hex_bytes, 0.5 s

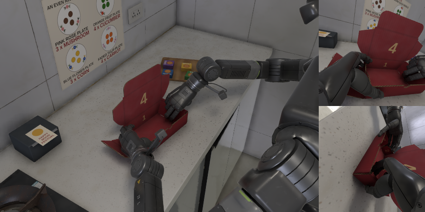R 58 752 907, -30 91 30, -66 3 -75, 29, tips 15 25 124, 24 71 126, 6 68 125, -10 40 66, -21 39 59. L -53 725 760, 31 54 78, 84 24 -49, 92, tips 16 7 124, 21 -99 125, 9 -101 125, -14 -100 121, -28 -95 107. Base. Camera 777, 0 62 79, 100 0 0

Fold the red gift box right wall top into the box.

7FD7C57F87A18027FFFFF8269597767EA7267BF7F575A7AF8017FB7DB8077FF7E680080080080080080013A800800800800800800800800800800800800800800800800800800
